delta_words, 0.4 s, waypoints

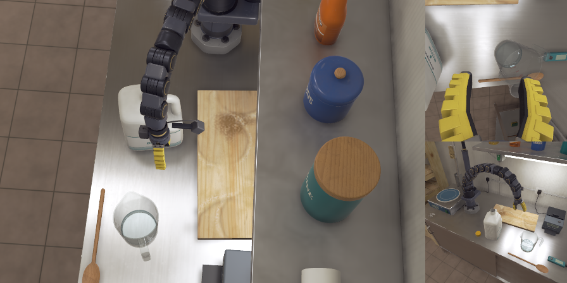R -70 1432 549, 9 97 -23, -12 -22 -97, 50. Camera 1746, 3 93 38, 100 -4 0

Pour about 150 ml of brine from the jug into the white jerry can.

R left 23 down 44 near 36 cw 35 tipright 10 close 6
